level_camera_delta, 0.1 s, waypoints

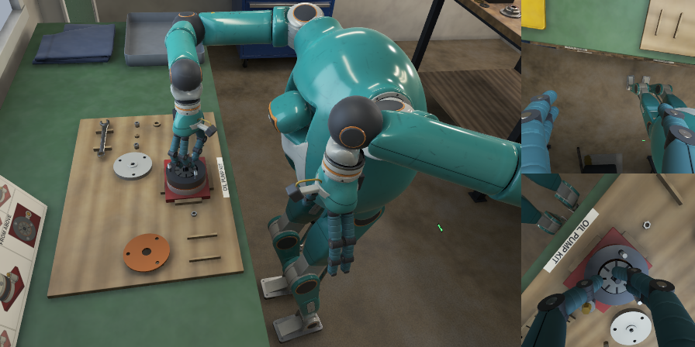R -127 719 784, 2 100 -8, -55 -6 -84, 20, tips 0 -15 146, 12 13 146, -12 31 147. L 149 557 439, -1 100 -1, -28 0 96, 126, tips 0 75 145, 12 -74 147, -12 -74 147. Base. Camera 822, 5 69 72, 100 -7 0

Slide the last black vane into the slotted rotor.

R501477500500499501499t500500500i500500500m500500500 L499501500501500499500 B500501500
